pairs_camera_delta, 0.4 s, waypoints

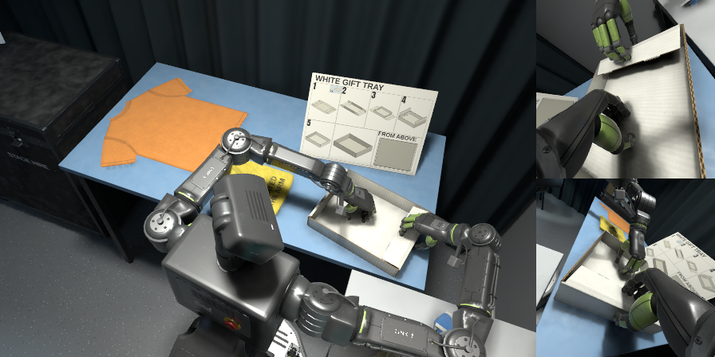R 430 182 1192, -21 47 86, -69 -69 21, 42, tips 15 19 125, 21 75 125, 4 76 125, -12 76 122, -27 77 109. L 288 129 1285, -1 62 79, -100 -2 0, 32, tips 12 -22 123, 21 -69 124, 4 -70 125, -12 -72 121, -28 -74 110. Base. Camera 1892, 1 -63 -78

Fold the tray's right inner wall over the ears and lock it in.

R: position x=+0 y=+4 z=+8 rotation rx=-3.8 ry=+2.8 rz=-3.5 grip=-28 thumb thumb_x=+2 thumb_y=+24 thumb_z=-6 index index_x=+0 index_y=-13 index_z=-3 middle middle_x=+0 middle_y=-7 middle_z=-1 ring ring_x=+0 ring_y=-6 ring_z=+0 little little_x=+0 little_y=-6 little_z=+0 | L: position x=+0 y=+9 z=+10 rotation rx=-0.3 ry=-0.1 rz=+0.5 grip=-15 thumb thumb_x=+4 thumb_y=-7 thumb_z=-1 index index_x=+0 index_y=+2 index_z=+0 middle middle_x=+0 middle_y=+0 middle_z=+0 ring ring_x=+0 ring_y=+0 ring_z=+0 little little_x=+0 little_y=+0 little_z=+0 | base forward=+0 left=+0 turn_left=+0.0
